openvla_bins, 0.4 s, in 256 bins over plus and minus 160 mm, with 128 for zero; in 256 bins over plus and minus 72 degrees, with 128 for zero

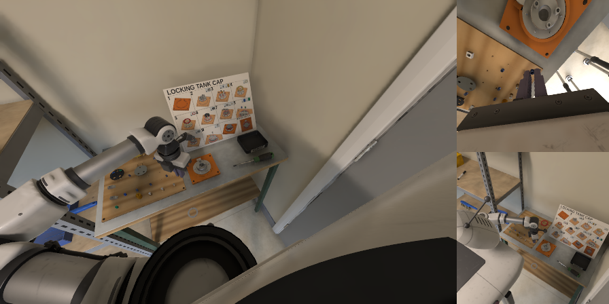R -190 84 599, 0 65 76, 94 25 -22, 8. Base. Camera 1389, 0 -65 -76

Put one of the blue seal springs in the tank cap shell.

173 117 152 128 124 124 0 128 128 128
